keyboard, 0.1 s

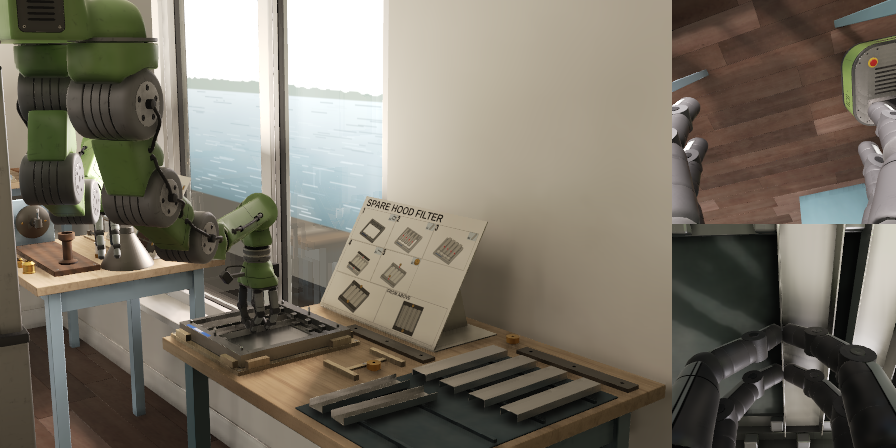R -175 598 1819, 0 100 0, -60 0 80, 0, tips 18 -7 146, 18 6 146, -18 6 146, -18 -7 146. L -571 478 2072, 0 100 0, 31 0 -95, 126, tips 18 74 147, 18 -74 147, -18 -74 147, -18 74 147. Base. Camera 626, 0 20 98, 100 0 0

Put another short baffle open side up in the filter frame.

R> r1 index 0 1 0 middle 0 1 0
